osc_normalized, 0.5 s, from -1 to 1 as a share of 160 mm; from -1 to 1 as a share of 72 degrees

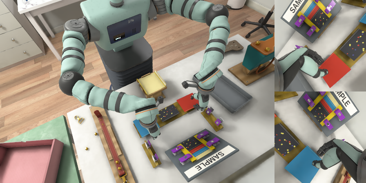R 607 -118 67, -50 -1 -87, 87 3 -50, 25, tips 13 21 105, 17 58 105, 3 58 105. L 596 124 67, -50 2 -87, -87 3 50, 25, tips 12 -20 105, 18 -58 105, 4 -58 105. Base. Camera 833 -218 735, -53 17 -83, 44 89 -10

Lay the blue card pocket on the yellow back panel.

[0.032, -0.012, -0.150, 0.000, 0.000, 0.000, 0.37, 0.000, 0.000, 0.000, 0.000, 0.000, 0.000, 0.000, 0.000, 0.000, 0.000, 0.000, 0.000, 0.000, 0.000, 0.000, 0.37, 0.000, 0.000, 0.000, 0.000, 0.000, 0.000, 0.000, 0.000, 0.000, 0.000, 0.000, 0.000]
